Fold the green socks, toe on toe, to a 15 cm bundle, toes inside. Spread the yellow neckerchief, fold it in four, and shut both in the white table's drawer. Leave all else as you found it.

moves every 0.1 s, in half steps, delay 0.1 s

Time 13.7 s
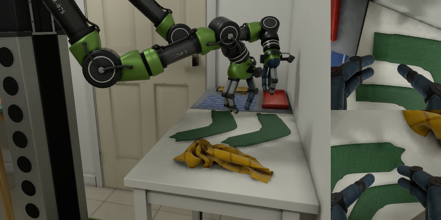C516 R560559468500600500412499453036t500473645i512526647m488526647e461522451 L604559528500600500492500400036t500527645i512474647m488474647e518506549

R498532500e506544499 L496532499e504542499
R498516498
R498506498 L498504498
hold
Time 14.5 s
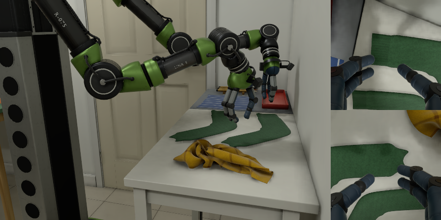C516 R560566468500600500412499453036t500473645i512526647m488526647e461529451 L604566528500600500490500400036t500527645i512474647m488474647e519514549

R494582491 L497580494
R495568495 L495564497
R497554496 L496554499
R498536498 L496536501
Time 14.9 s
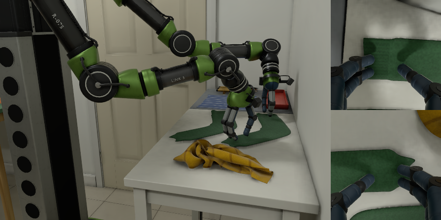C516 R560580467500600500412500453036t500473645i512526647m488526647e458531450 L604580528500600501484501401036t500527645i512474647m488474647e520512548

R498518498
hold
hold
hold
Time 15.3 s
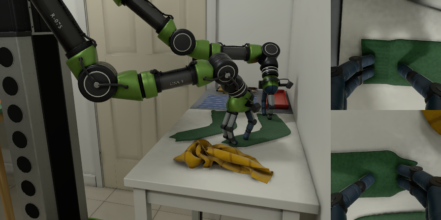C516 R560582467501600500412501453036t500473645i512526646m488526646e458531450 L604582528501600501485501401036t500527645i512474647m488474646e521511548

R500508500t500504500i500496500m500496500 L495508497t500496500i500505500m500505500
R502508502 L495508495
Rt500504500 L495508493
R502508502t500504500i500496500m500496500 L495508493t500496500i500505500m500505500
R502508502t500504500i500496500 L495508493t500496500i500505500m500505500
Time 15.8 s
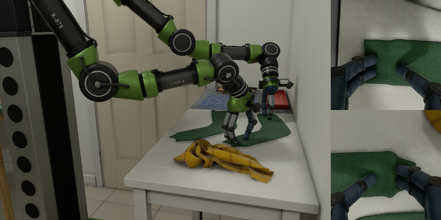C516 R561582467501600500412501453030t500476645i512523646m488523646e459531450 L604582527501600501484501401029t500525645i512478646m488478646e521511548

R505508503t500504500m500496500 L495508493t500496500
R505506503t500504501i500496501 L495508493t500496500i500505500m500504500
R505506503t500504501i500496501m500497501 L495508493i500504500m500504500
R505506503t500504501m500497501 L495508493t500497500i500504500m500504500
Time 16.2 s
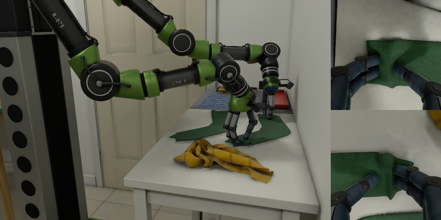C516 R562582468501600500412501453022t500481645i512520646m488520646e460530450 L603582526501600501484501401021t500521645i512482646m488482646e521511547

Rt500505500i500495500m500496501 L495506493t500497500i500504500m500504500
R502508502t500505500i500495500m500495500 L494506491t500497501i500504501m500504501
R502508502t500506500i500495500m500495500 Lt500497501i500504501m500504501
Rt500505500i500495500m500495500 L495506493t500497501i500504501m500504501
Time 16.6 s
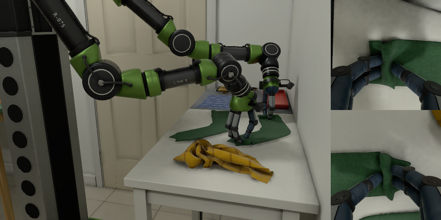C516 R563582468501600500412501453013t500486646i512515647m488516647e461530451 L603582525501600501485501401013t500517645i512486647m488486646e521512547

Rt500505500i500495500m500495500 Lt500496501i500505500m500505500
Rt500505500i500495500m500495500 L495508497t500495500i500506500m500506500
Rt500505500i500495500m500495500 Lt500495500i500506500m500506500
Rt500505500i500495500m500495500 Lt500495500i500506500m500506500
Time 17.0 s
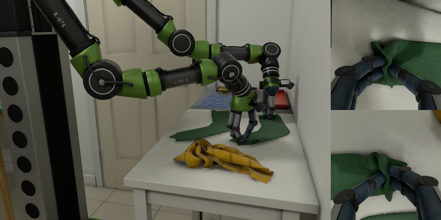C516 R563582468501600500412501453003t500491646i512510647m488511647e461530451 L603582524501600501484501401005t500513646i512491647m488491647e521512547

Rt500501500i500495500m500495500 Lt500495500i500506500m500506500
Ri500494500m500494500 Lt500495500i500506500m500506500
Ri500494499m500494499 Lt500500499i500506499m500507499
Ri500493499m500493499 Lt500489495i500509496m500509496
Rt500501499m500493499 Lt500479489i500516491m500516491
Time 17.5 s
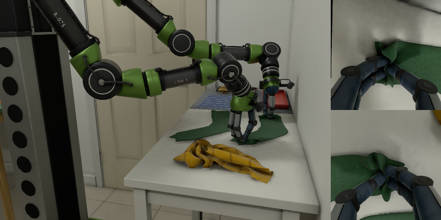C516 R563582468501600500412501453000t500491646i512506647m488507647e461530451 L603582524501600501485501401000t500510646i512495648m488495648e521512547

R498506500t500504499i500497499m500497499 L496506499t500472485i500521488m500521488
R491474504t500514494i500490495m500490495 L488474502t500474485
R481432508t500523488i500483491m500484491 L477432506m500520489
R470394512t500527484i500479488m500480489 L468392512
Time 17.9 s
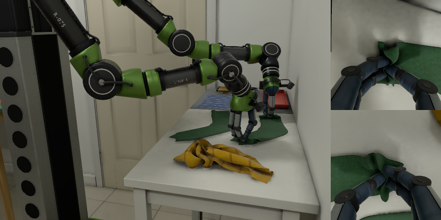C516 R563582468501600500412501453000t500491646i512505647m488505647e461530451 L603582524500600501484501401000t500508645i512497647m488496647e520512547

R460374514 L458372514
R445390512t500525485 L440388518
R431416511 L422416519500498502500
R412452511 L402452521500496502500
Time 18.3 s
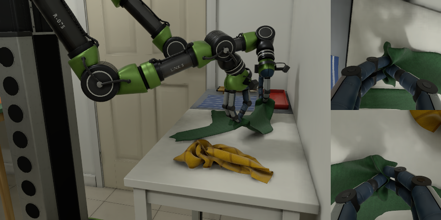C516 R558564470501600500412501453000t500493645i512504647m488504646e458531451 L597564526501600500484501401000t500508645i512497647m488496647e513518548

R399480513500498502500 L388480523500494502500
R395502524 L386500532500494500500
R399516536 L394514543500494498500
R411532544 L407530548
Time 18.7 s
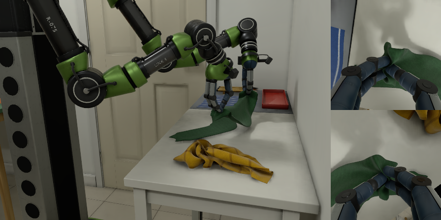C516 R543558473501600500412501452000t500493645i512504647m488504646e447535451 L581558530501600500487501401000t500508645i512497647m488496647e500528550

R423546545 L420546548
R437562541 L433562541500502502500
R446574535 L446574535501502504500
R458584526 L458584526501502504500
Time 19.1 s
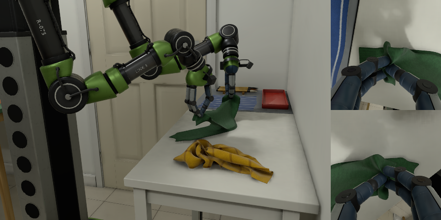C516 R529565480501600500412501452000t500493645i512504647m488504646e435539451 L567565538502600500489500401000t500508645i512497647m488496647e486535552

R469590518 L469588518
R480570510 L480570510
R489542504
L496514501
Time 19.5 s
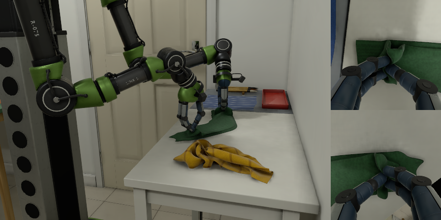C516 R524579484500600500412500452000t500493645i512504647m488504646e427540449 L561579542500600500488500401000t500508645i512497647m488496647e479537553

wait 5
R500500500
hold
hold
hold
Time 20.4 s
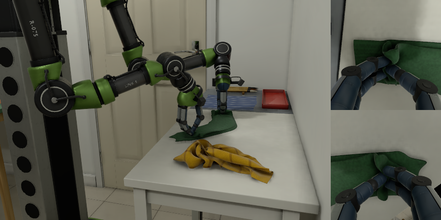C516 R524581484500600501412501452000t500493645i512504647m488504646e427540449 L561581542500600500488500401000t500508645i512497647m488496647e478537553

hold
Rt500523486i500481490m500483491 Lt500477487i500518490m500518490
Rt500510493i500495495m500496496 Lt500490494i500505496m500505496
Rt500488499i500516499m500516500 Lt500512500i500484500m500484500
Rt500477501i500521500m500521501 Lt500524501i500478500m500479500
Rt500472501i500524501m500525501 Lt500528501i500470500m500476500
Rt500481501i500519501m500519501 Lt500519500i500479500m500480500
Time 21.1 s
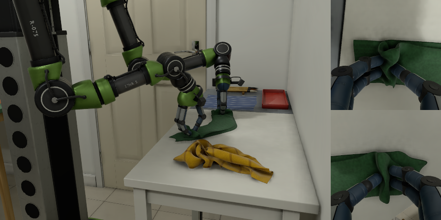C516 R524581484500600501412501452021t500479645i512518646m488518646e427540449 L561581542500600500488500401021t500522645i512483646m488483646e478537553

Rt500492500i500511500m500511500 Lt500507500i500489500m500489500
hold
hold
hold
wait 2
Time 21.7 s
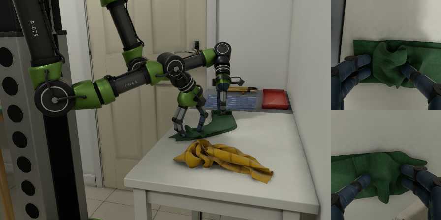C516 R524581484500600501412501452049t500467645i512532647m488532647e427540449 L561581542500600500488500401048t500534645i512468647m488469646e478537553

hold
L500498500
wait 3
R483500497 L496500509
R470502493 L494502520
R470508493 L492508520
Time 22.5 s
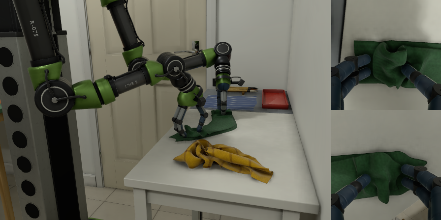C516 R523581484500600501412501452049t500467645i512532647m488532647e427540449 L561581542500600500488500401048t500534645i512468647m488469646e478537553

R481514496 L494512511
L494512503
Lt500499500
R496508499t500501500
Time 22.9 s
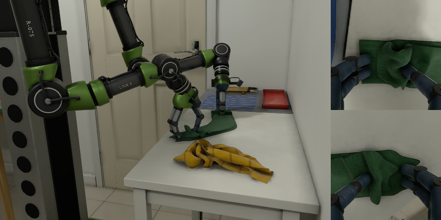C516 R520582483501600501412501452049t500466645i512532646m488532647e423540448 L561582545500600500488500401048t500534645i512468647m488469646e478537553

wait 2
Rt500504500i500496500m500496500 Lt500496500i500504500m500504500
Rt500505500i500495500m500495500 Lt500495500i500505500
Lm500504500
Rt500501500i500495500m500495500 Lt500501500i500505500m500504500
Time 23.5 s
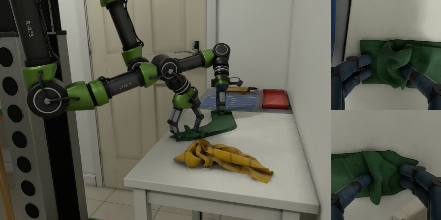C516 R520582483501600501412502452045t500467645i512529646m488529647e423540448 L561582545500600499488500401045t500533645i512470647m488471646e478537553

Rt500499500i500495500m500495500 Lt500501500i500505500m500504500
Rm500495500 Li500505500m500504500
Ri500496500m500495500 Li500505500m500504500
Ri500496500m500495500 Li500505500m500504500
Ri500496500m500495500 Li500505500m500504500
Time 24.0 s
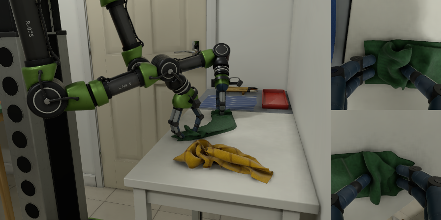C516 R520582483501600501412502452040t500466645i512524646m488523646e423540448 L561582545500600500488500401040t500533645i512476646m488476646e478537553

Ri500496500m500495500 Li500505500m500504500
Ri500496500m500495500 Li500505500m500504500
Ri500496500m500495500 Li500505500m500504500
Ri500496500m500495500 Li500505500m500504500
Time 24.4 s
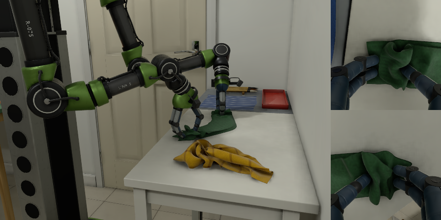C516 R520582483501600501412502452035t500466645i512520646m488518646e423540448 L561582545500600500488500401035t500533645i512481646m488480646e478537553

Ri500496500m500495500 Li500505500m500504500
Ri500496500m500495500 Li500505500m500504500
Ri500496500m500495500 Li500505500m500504500
Ri500496500m500495500 Li500505500m500504500
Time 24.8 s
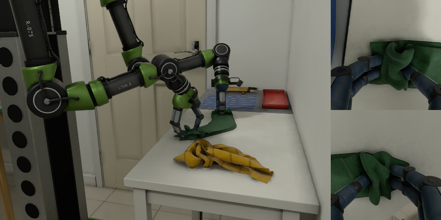C516 R520582483501600501412502452031t500466645i512515646m488513646e423540448 L561582545500600500488500401031t500533645i512486647m488484646e478537553

Ri500496500m500495500 Li500505500m500504500
Ri500496500m500495500 Li500505500m500504500
Ri500496500m500495500 Li500505500m500504500
Ri500496500m500495500 Li500505500m500504500
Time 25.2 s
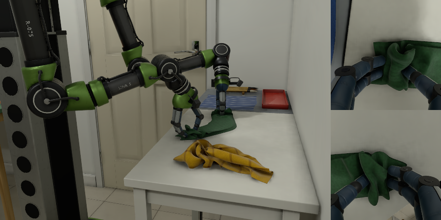C516 R520582483501600501412502452026t500466645i512511646m488508647e423540448 L561582545500600500488500401026t500533645i512491647m488488646e478537553

Ri500496500m500495500 Li500505500m500504501
Ri500496500m500495500 Li500505500m500504501
Ri500496500m500495500 Li500505500m500505500
Ri500496500 Lt500500501i500505500m500506500
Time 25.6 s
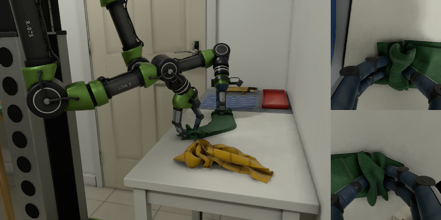C516 R520582483501600501412502452021t500466645i512507646m488503647e423540448 L561582545500600500488500401022t500534645i512496647m488493647e478537553

Ri500496500m500498500 Lm500506500
Ri500495500 Li500501500m500503500
Rt500504500i500498499m500497499 L498508500t500490498i500508496m500507496
Rt500514497i500491495m500490495 Lt500479494i500515492m500513492
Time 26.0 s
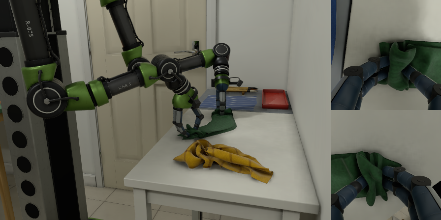C516 R520582483501600501412502452018t500466645i512502647m488500647e423540448 L561582545500600500488500401018t500534645i512499647m488498647e478537553

Rt500524493i500486492m500483491 Lt500472491i500519489m500517490
R498500500t500526491i500484491m500483490
R507470507498492502500t500521493i500487493m500488492 Lm500511495
R523434514498484502500 Lm500511495
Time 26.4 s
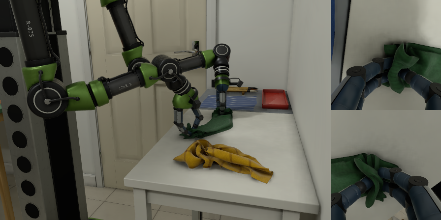C516 R520582483501600501412501452002t500476643i512496643m488493644e423540448 L561582545500600500488500401000t500523643i512506643m488506642e478537553

R544414526500478500500
R562414535500476500500i500487493 Lt500481494m500511494
R578432544500478500500
R587448553500478502500
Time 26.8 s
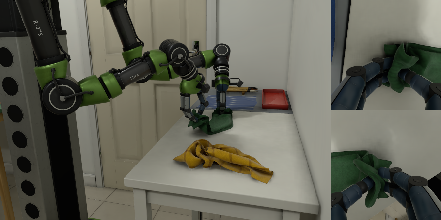C516 R527570488501600501418501442000t500478643i512496643m488494643e432539451 L561582545500600500488500401000t500523643i512506643m488507643e478537553

R589468562500478500500 Lt500481493m500512493
R585488571500476500500
R572514576500474500500
R561540576500472500500i500487493
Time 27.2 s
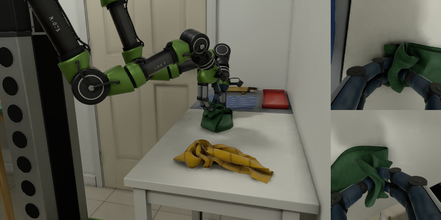C516 R542565498500600500427500432000t500478643i512496643m488494643e449534457 L561582545500600500488500401000t500523643i512506643m488507643e478537553

R547568564502470500500
R534584550502472498500t500518494
R518568529502480498500t500518493i500486492
hold
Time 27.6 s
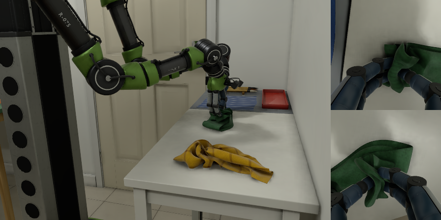C516 R550576509499600500439499421000t500478643i512496644m488494643e459529463 L561582545500600500488500401000t500523643i512506643m488507643e478537553

hold
Rt500518493
hold
hold
